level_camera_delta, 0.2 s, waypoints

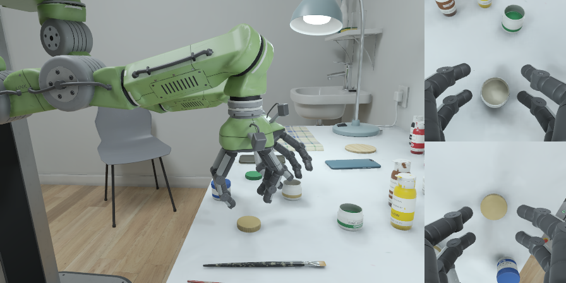R 52 244 521, 0 100 0, -98 0 -18, 51, tips 18 -34 146, 18 34 147, -18 34 146, -18 -34 146. L 168 253 634, 47 72 -51, -74 0 -68, 59, tips 19 38 146, 18 -37 146, -18 -37 146, -18 37 146. Camera 309, -1 26 97, 100 5 0

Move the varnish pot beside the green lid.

R500500499500500500499t500501500i500500500m500499500r500501500 L504517495498501499501t500500500i500500500m500500500r500500500
